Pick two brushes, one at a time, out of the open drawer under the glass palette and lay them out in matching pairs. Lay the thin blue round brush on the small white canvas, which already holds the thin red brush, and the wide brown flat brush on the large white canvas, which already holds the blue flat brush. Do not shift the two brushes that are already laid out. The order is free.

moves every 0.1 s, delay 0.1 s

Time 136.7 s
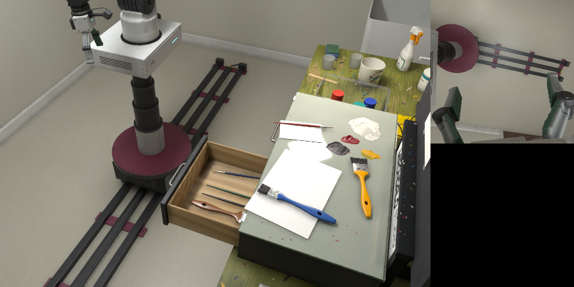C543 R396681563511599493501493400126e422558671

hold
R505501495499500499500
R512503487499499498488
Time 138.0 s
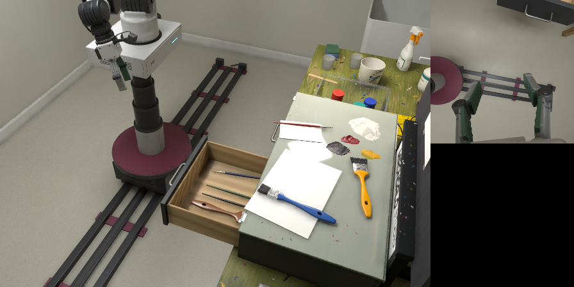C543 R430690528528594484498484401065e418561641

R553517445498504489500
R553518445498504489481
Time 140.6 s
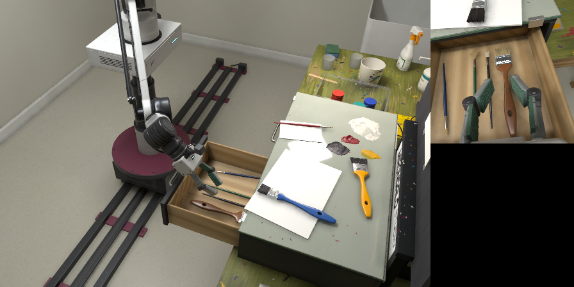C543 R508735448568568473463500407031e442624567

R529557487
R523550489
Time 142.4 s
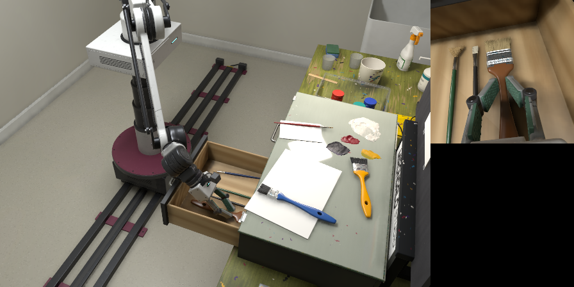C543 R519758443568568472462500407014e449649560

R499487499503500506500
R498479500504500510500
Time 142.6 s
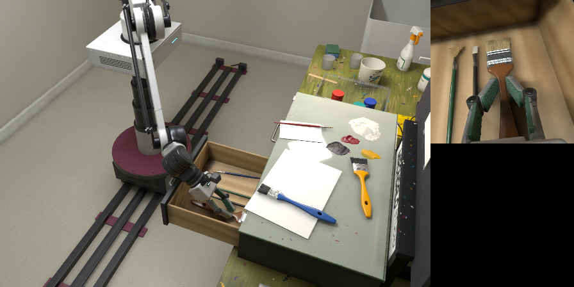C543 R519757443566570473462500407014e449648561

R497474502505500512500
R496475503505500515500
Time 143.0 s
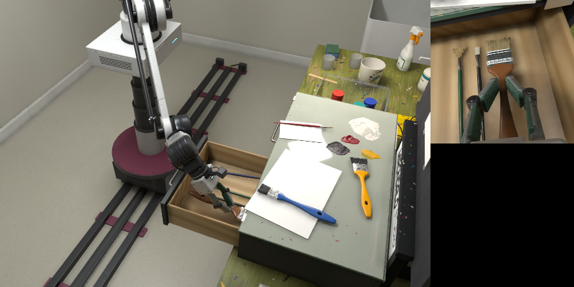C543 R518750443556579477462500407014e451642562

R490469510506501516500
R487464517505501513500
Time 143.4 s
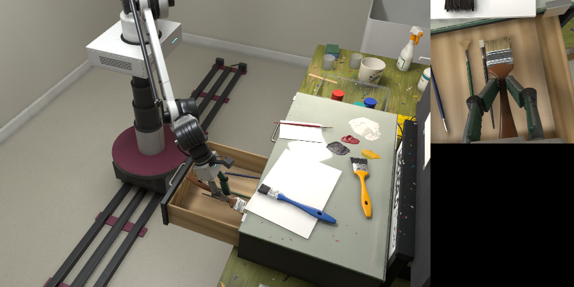C543 R514737448541590483462500408014e453629567

R488455529499502498500
R497456528497503493500
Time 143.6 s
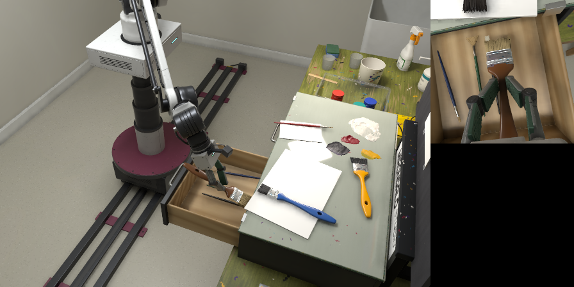C543 R512731452540590482461500408014e452624569

R508457525496503489500
R524461518495503488500
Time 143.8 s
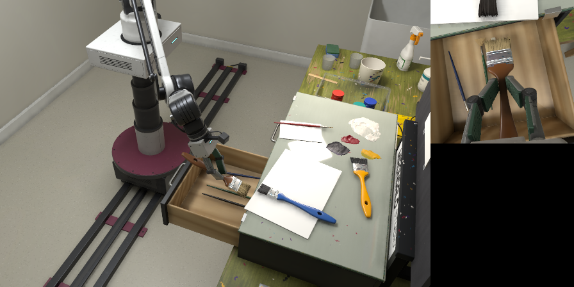C543 R512722458545587479459500409014e449610576

R537467510495504487500
R550474502495504488500
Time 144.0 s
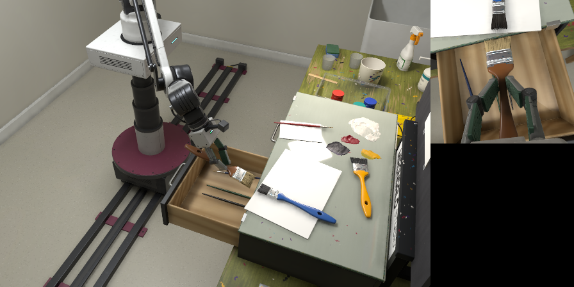C543 R515717460549584476457500410014e449607578

R558480496495505489500
R564487493495504490500
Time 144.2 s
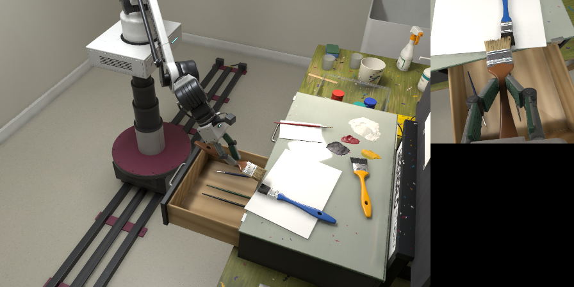C543 R527712460555578472454500411014e453605581

R566493490495504491500
R567499488495504492500
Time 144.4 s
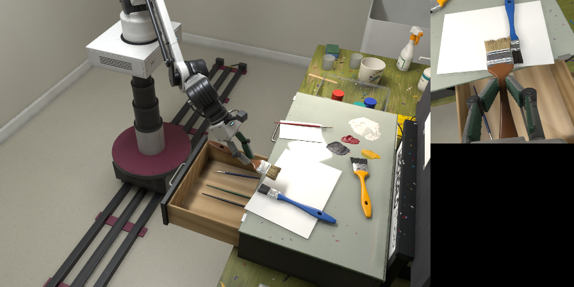C543 R538710458558575468452500412014e457608581

R567504486496504493500
R565511485497504495500
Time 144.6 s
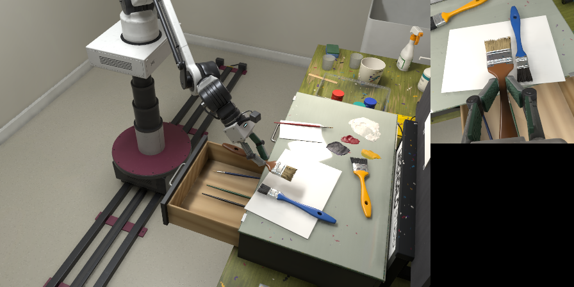C543 R549710456561572465450500413014e462613579

R561517485497503496500
R548520487498502497500
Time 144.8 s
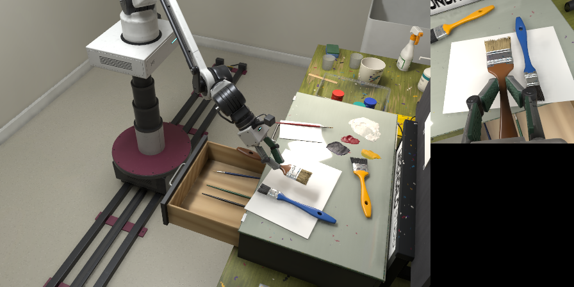C543 R560713453562570463449500414014e467620578

R535521489
R519515493
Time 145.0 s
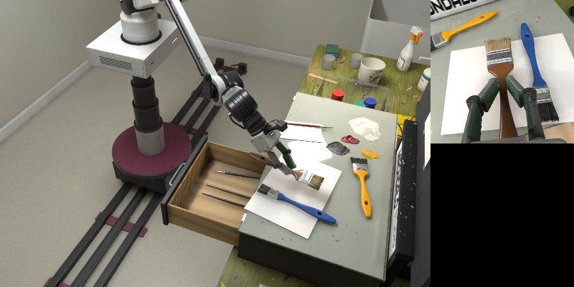C543 R567716451562569462448500415014e471627576

hold
R502503499
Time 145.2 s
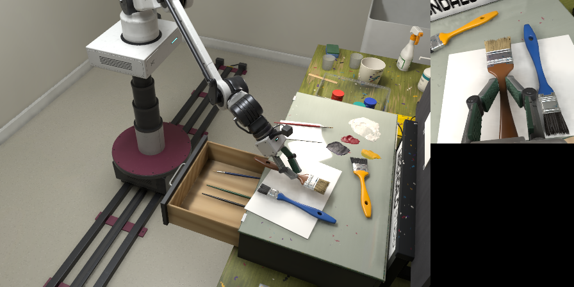C543 R569718450562568462448500415014e472629576

hold
hold
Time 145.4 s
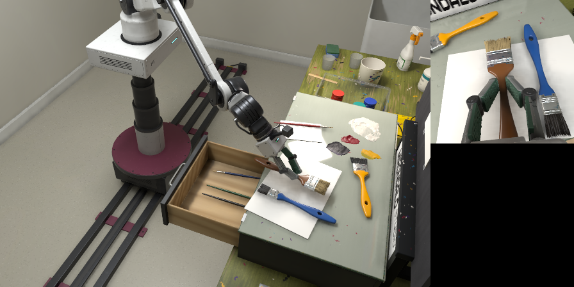C543 R569718450562568462448500415014e472630576

hold
R508507497
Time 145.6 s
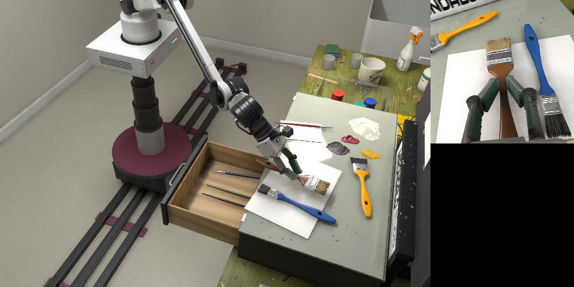C543 R569718450562568462448500415014e472630576

R515514493500499500500
R517519493
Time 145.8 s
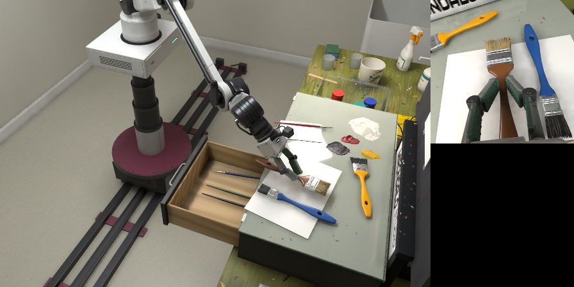C543 R571720449562568462448500414014e473633575

R512518495
R506512498
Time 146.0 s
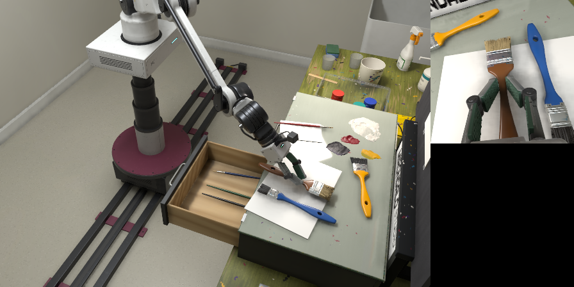C543 R573724448563568463449500414014e474638574

R503508499500500500514
hold
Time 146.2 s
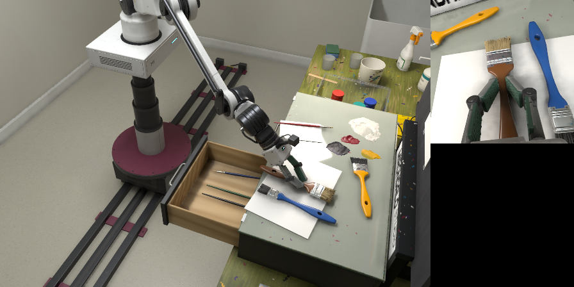C543 R574725448563568463449500414014e475640573

hold
hold
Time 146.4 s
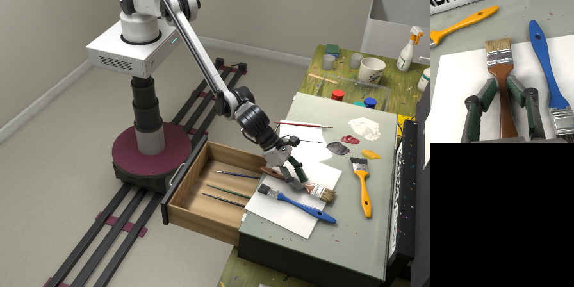C543 R574726448563568463449500414029e475640573

hold
hold
R495490503500499500500
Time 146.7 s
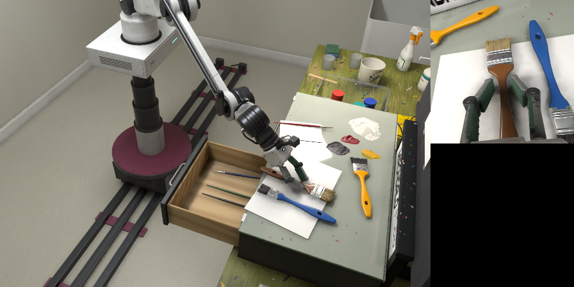C543 R574726448563568463449500414029e475640573

R488480508500498500500
R474472517501496502500
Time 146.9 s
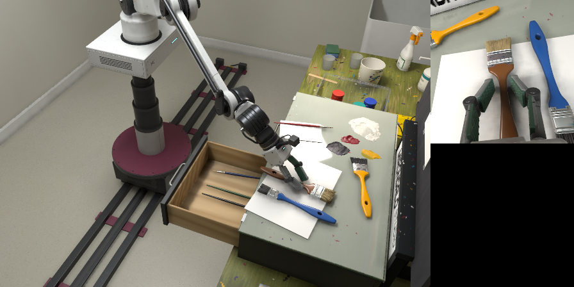C543 R574724448563568463449500414029e475639573

R461472525501494503496
R451480532502492504500
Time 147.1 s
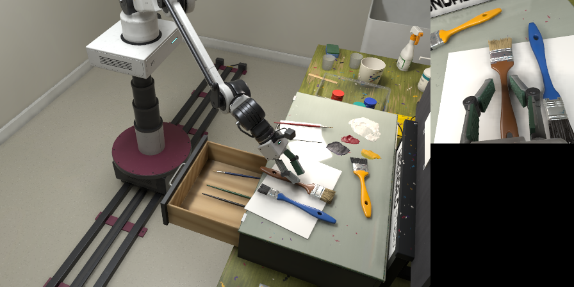C543 R567718452563570465452500412025e471628576

R444488536502491504496
R442498538502490504500
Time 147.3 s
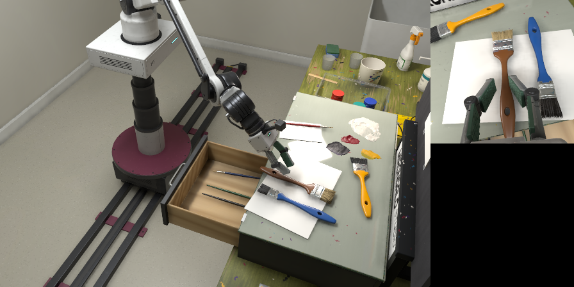C543 R561716457563571468455500411023e469623577

R441505538502490504500
R441511538503491504500
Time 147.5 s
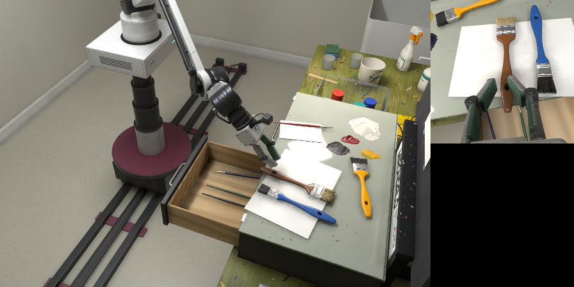C543 R549716465563573473461499408021e462611580

R441516537503491504500
R442519537502491504500
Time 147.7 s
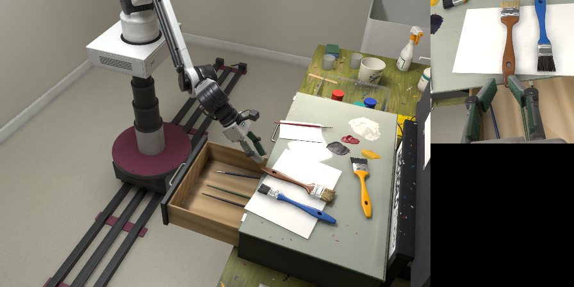C543 R539718471563574477466500406021e457607582

R442521536502491504500
R443522536502492504500
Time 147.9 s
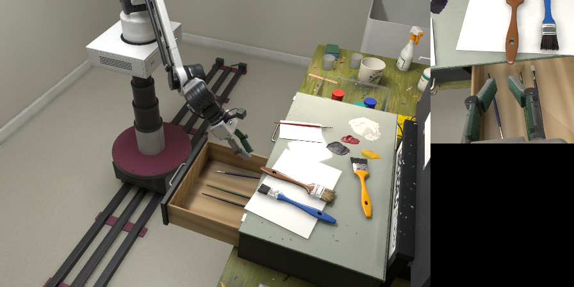C543 R529722478563575480470499404021e453603583

R445521534502492504500
R451518530502493504500
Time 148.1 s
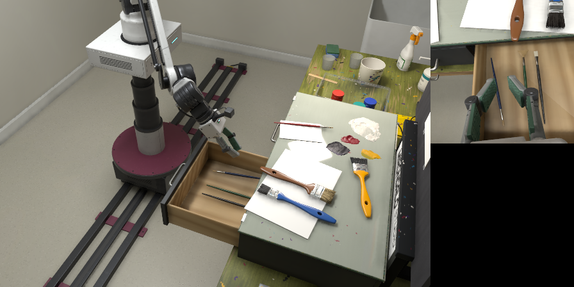C543 R520725484562577483474499403021e450601583

R461514525501494504500
R475510516501496503500
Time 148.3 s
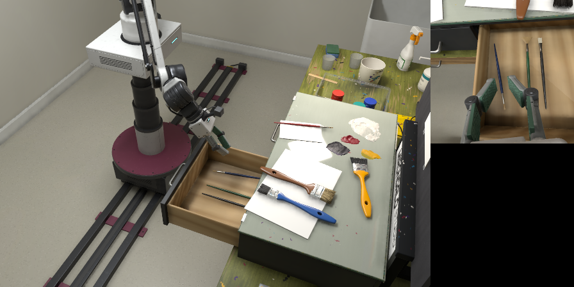C543 R512728488561578486478500402021e447600583

R488505508
hold
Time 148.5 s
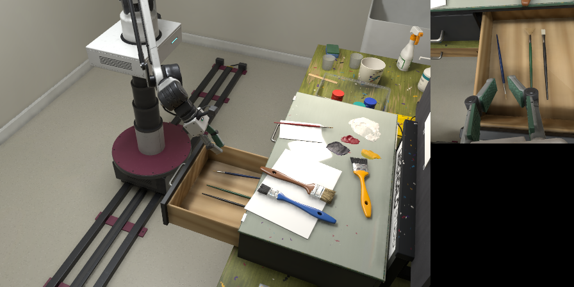C543 R510729490560579487479499402021e446599583

hold
hold
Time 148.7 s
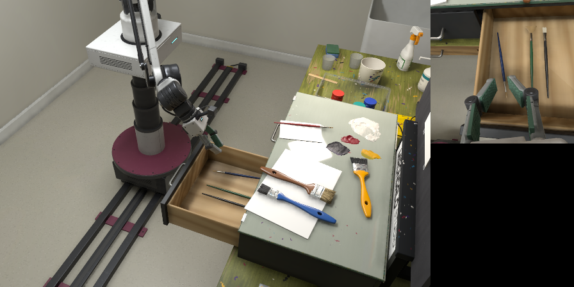C543 R509729490560579487480500402021e446599583

hold
R508507494500499501500
R517516489501498502500
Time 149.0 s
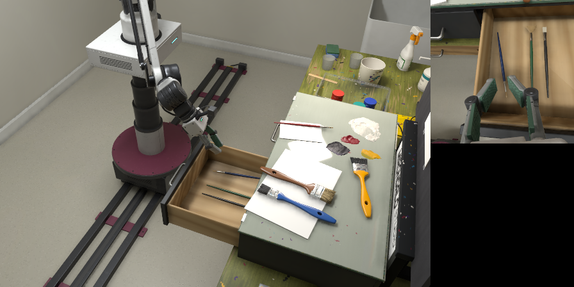C543 R509729490560579488480500402021e446600583

R527530485501498503500
R533542486501497503500
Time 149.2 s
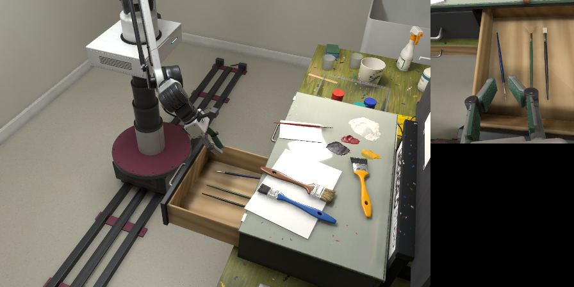C543 R511731489559580488481500402021e447601582

R532551493500497501500
R528555500499498499500
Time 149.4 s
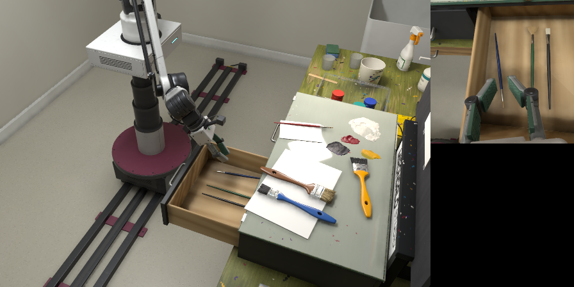C543 R517737486558581490482500402021e451608578

R520549505499499497500
R512539506
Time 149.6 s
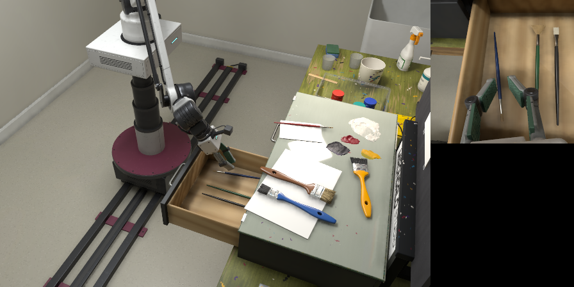C543 R522747485558581491484500401021e454615575

R506527504
R503517502500500499500
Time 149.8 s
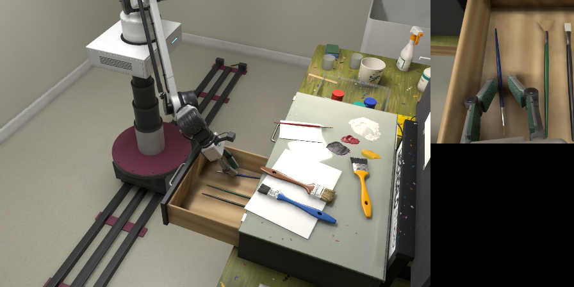C543 R525755487560579490484500401021e457623572

hold
R500504500
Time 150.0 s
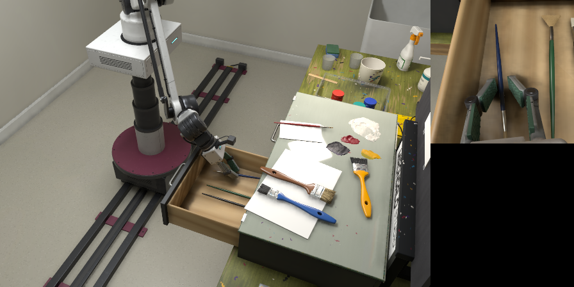C543 R525758487560579490484500401021e457624571

hold
R500502500500500500490
